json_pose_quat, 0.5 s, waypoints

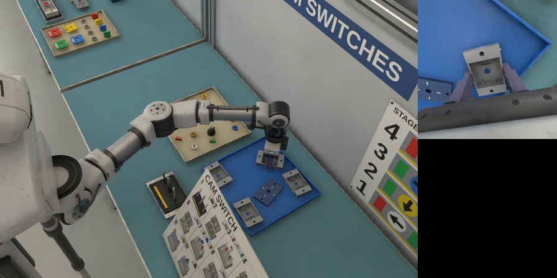R 886 61 19, 0 0 -100, 57 82 0, 56. Base. Camera 402 -658 1153, 22 60 -77, 94 -34 0
{"arm": {"position": [0.886, 0.061, 0.019], "rotation": [0.001, -0.296, -0.955, 0.000], "gripper": 0.056}, "base": [0.000, 0.000, 0.000]}

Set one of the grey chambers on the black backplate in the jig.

{"arm": {"position": [0.874, 0.061, 0.054], "rotation": [0.001, -0.308, -0.951, 0.000], "gripper": 0.051}}
